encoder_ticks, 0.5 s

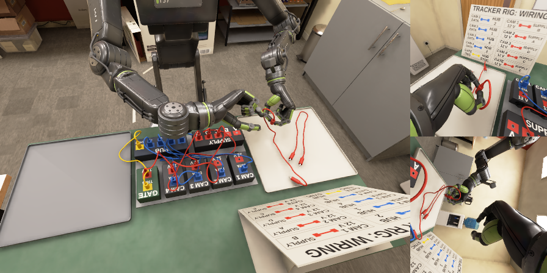R joints 60 4 -51 51 124 -66 -150, 569 142 242, 43 85 -31, -83 51 22, 13, tips 15 27 124, 15 67 125, 6 43 74, -10 41 66, -22 39 59. L joints 8 51 -26 120 9 -59 105, 497 263 108, 46 -45 -77, -73 -68 -4, 2, tips 18 -33 107, 18 -55 110, 6 -45 63, -10 -43 56, -22 -42 51. Torso joints 430. Base. Camera 849 -76 625, -54 15 -82, 20 98 5
2735,2094,1472,2626,3464,1295,343,13,15,27,124,15,67,125,6,43,74,-10,41,66,-22,39,59,2135,2625,1749,3409,2147,1380,3238,2,18,-33,107,18,-55,110,6,-45,63,-10,-43,56,-22,-42,51,430,0,0,2048

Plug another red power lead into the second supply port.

2734,2092,1472,2622,3464,1295,340,13,15,27,124,15,67,125,6,43,75,-10,41,66,-21,39,59,2061,2451,1731,3428,1887,1374,3375,0,18,-41,102,20,-43,102,6,-44,63,-11,-43,56,-22,-42,51,431,0,0,2048
